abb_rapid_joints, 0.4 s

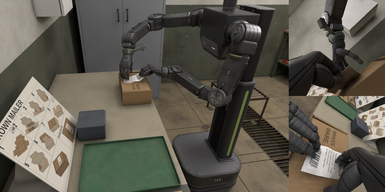R joints 83 27 -94 79 91 -57 -15, 567 -54 904, -9 -19 -98, 41 89 -21, 59, tips 13 3 105, 18 76 106, 3 75 105, -11 76 102, -23 78 91. L joints 10 9 -57 104 -77 -57 81, 501 -26 911, 87 -1 -50, -50 1 -87, 0, tips 13 -35 104, 18 -44 105, 4 -44 105, -10 -41 101, -24 -41 92. Torso joints 723. Base. Camera 682 1033 1398, -16 -85 -51, -98 18 2
T_ROB_R: MoveAbsJ [82.9,26.7,-94.5,79.0,91.1,-57.2,-14.7], vmax, fine, tool0;
T_ROB_R: g_MoveTo 59.4;
T_ROB_R: Set_thumb [12.7,3.3,104.6];
T_ROB_R: Set_index [17.9,75.6,105.7];
T_ROB_R: Set_middle [3.5,75.0,105.3];
T_ROB_R: Set_ring [-10.5,76.1,101.9];
T_ROB_R: Set_little [-23.1,77.7,90.8];
T_ROB_L: MoveAbsJ [10.5,9.1,-56.5,103.9,-77.2,-57.3,80.5], vmax, fine, tool0;
T_ROB_L: g_MoveTo 0.0;
T_ROB_L: Set_thumb [12.7,-34.9,104.1];
T_ROB_L: Set_index [17.9,-44.0,105.0];
T_ROB_L: Set_middle [3.7,-43.8,105.2];
T_ROB_L: Set_ring [-10.3,-41.2,101.1];
T_ROB_L: Set_little [-23.5,-41.4,91.7];
Set_torso [722.9];
Set_base [0.0,0.0,0.0];

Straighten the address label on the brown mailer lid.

T_ROB_R: MoveAbsJ [82.1,26.3,-94.5,78.1,90.8,-56.6,-15.2], vmax, fine, tool0;
T_ROB_R: g_MoveTo 59.6;
T_ROB_R: Set_thumb [12.9,3.5,104.6];
T_ROB_R: Set_index [17.4,75.2,105.9];
T_ROB_R: Set_middle [3.5,75.4,105.4];
T_ROB_R: Set_ring [-10.5,76.0,101.9];
T_ROB_R: Set_little [-23.2,77.7,90.9];
T_ROB_L: MoveAbsJ [10.6,9.0,-56.5,103.7,-77.1,-57.2,80.6], vmax, fine, tool0;
T_ROB_L: Set_thumb [12.7,-42.7,101.1];
T_ROB_L: Set_index [17.3,-38.5,102.8];
T_ROB_L: Set_middle [3.9,-40.3,103.5];
T_ROB_L: Set_little [-23.4,-41.3,91.7];
Set_base [0.1,0.2,0.0];
